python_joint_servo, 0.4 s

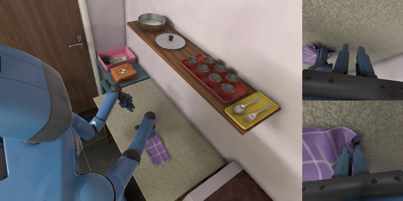R joints -38 43 45 0 -88 45, 541 149 14, 0 -1 -100, 12 99 -1, 11. L joints 28 12 112 26 -109 -71, 516 344 130, 38 -27 -88, 79 60 16, 20. Torso joints 664. Base. Camera 127 -370 1147, 41 52 -75, 83 -55 7
right.servo_j([-0.672, 0.746, 0.786, -0.007, -1.540, 0.791])
right.gripper.move(0.011)
left.servo_j([0.491, 0.215, 1.946, 0.455, -1.895, -1.246])
left.gripper.move(0.020)
torso.move(0.664)
base.move(0.000, 0.000, 0.000)

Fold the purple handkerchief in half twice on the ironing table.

right.servo_j([-0.644, 0.669, 0.992, 0.041, -1.623, 0.766])
right.gripper.move(0.007)
